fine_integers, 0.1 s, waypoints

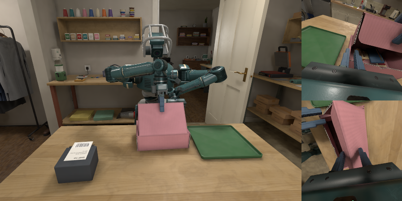R 538 -6 1011, 22 2 -98, 97 5 22, 42. L 475 104 945, 95 6 -31, 6 -100 1, 14. Base. Camera 1244 -84 1303, -94 4 -33, 4 100 0
53799,-626,101067,20577,21639,2483,4190,47494,10432,94502,-25165,-930,-18345,1412,0,0,0

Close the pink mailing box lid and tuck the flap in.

53788,-602,101010,20672,21702,2347,4070,48109,14519,94979,-25127,-964,-18392,1412,-2,-21,1
